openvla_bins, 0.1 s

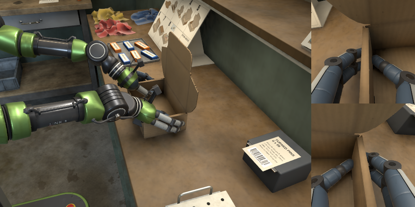R 69 67 785, 87 39 28, 18 28 -94, 4, tips 0 -23 142, 12 0 146, -12 -5 144. L -8 -60 961, 74 23 63, 26 76 -59, 5, tips 0 22 144, 12 -2 148, -12 2 145. Base. Camera 554, 0 -80 -60

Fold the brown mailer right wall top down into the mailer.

129 127 127 135 122 133 0 128 128 128 128 129 129 128 128 128 128 128 128 128 128 128 0 128 128 128 128 128 128 128 128 128 128 128 128
